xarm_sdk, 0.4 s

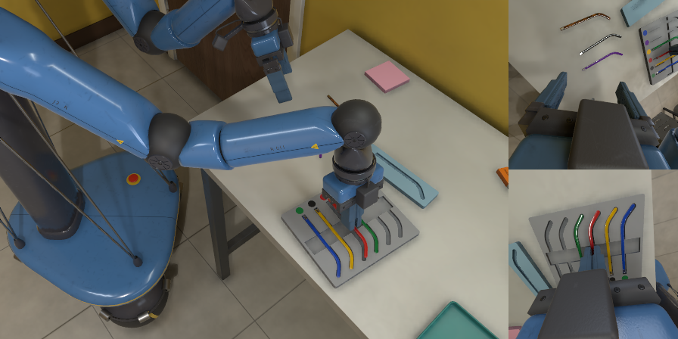R 682 -323 35, 11 -17 -98, -83 -56 0, 5. L 560 -44 110, 36 -20 -91, -4 -98 20, 94. Camera 514 -757 784, -1 59 -81, 100 2 0
right.set_servo_cartesian([682.4, -322.9, 34.6, 179.9, -11.8, -56.2])
right.set_gripper_position(44)
left.set_servo_cartesian([560.2, -44.1, 110.1, 167.8, -21.1, 2.4])
left.set_gripper_position(850)

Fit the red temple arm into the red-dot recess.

right.set_servo_cartesian([681.0, -323.1, 22.4, 180.0, -11.9, -56.2])
right.set_gripper_position(3)
left.set_servo_cartesian([560.1, -44.3, 110.1, 167.8, -21.1, 2.4])
